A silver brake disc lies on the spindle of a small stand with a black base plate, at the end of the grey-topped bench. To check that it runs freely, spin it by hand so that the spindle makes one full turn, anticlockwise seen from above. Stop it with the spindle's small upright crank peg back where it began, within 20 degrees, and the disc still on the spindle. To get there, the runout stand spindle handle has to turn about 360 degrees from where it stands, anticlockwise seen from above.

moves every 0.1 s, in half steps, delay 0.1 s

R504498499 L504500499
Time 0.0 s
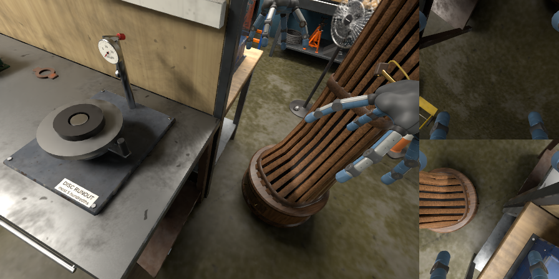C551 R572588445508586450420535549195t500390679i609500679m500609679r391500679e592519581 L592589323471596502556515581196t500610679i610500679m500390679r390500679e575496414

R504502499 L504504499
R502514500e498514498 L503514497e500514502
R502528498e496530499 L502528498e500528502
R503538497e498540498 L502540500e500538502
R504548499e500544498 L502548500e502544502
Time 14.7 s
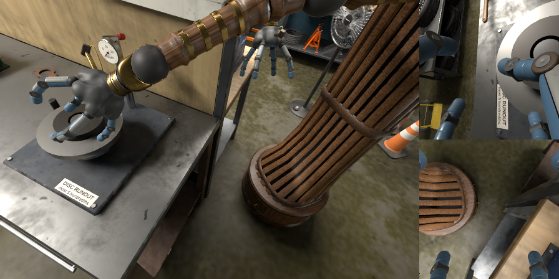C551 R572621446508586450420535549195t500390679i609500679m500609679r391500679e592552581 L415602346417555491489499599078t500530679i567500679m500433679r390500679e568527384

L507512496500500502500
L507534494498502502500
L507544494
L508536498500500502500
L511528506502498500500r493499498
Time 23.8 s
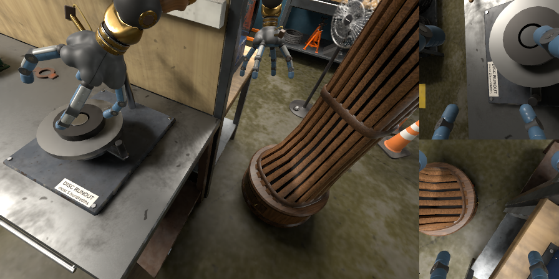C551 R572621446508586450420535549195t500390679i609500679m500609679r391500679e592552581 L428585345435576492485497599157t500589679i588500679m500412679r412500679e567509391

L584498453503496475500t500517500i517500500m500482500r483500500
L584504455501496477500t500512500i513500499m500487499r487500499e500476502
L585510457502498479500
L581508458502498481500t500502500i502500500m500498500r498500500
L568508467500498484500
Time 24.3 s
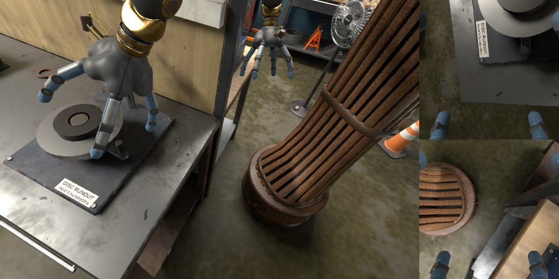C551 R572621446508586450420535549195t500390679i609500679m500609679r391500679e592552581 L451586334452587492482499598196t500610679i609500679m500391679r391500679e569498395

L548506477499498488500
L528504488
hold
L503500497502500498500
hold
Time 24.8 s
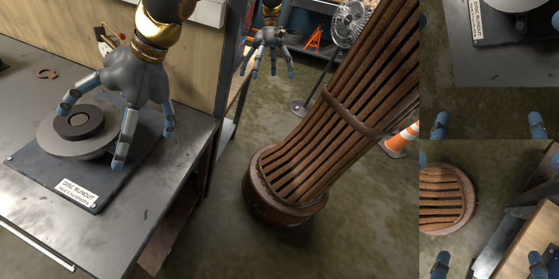C551 R572621446508586450420535549195t500390679i609500679m500609679r391500679e592552581 L459588330458590492481500598196t500610679i610500679m500390679r390500679e569497397

R503498497
hold
hold
L502496500
L500496500
L500498500
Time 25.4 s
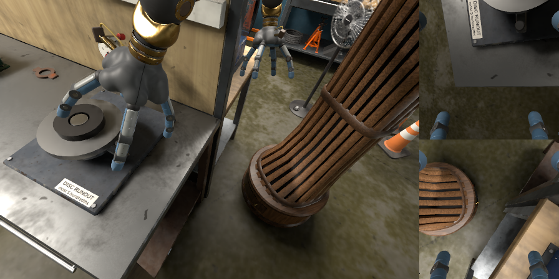C551 R572621446508586450420535549195t500390679i609500679m500609679r391500679e592552581 L459588330459591492481500598196t500610679i610500679m500390679r390500679e569497396

hold
hold
hold
hold
hold
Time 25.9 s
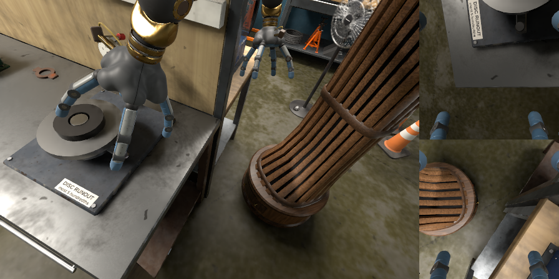C551 R572621446508586450420535549195t500390679i609500679m500609679r391500679e592552581 L458588330459591492481500598196t500610679i610500679m500390679r390500679e569497396

hold
hold
hold
hold
hold
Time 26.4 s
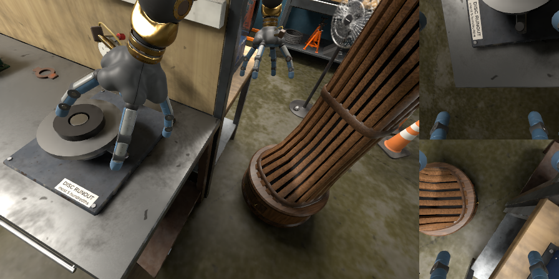C551 R572621446508586450420535549195t500390679i609500679m500609679r391500679e592552581 L458588330459591492481500598196t500610679i610500679m500390679r390500679e569497396

done
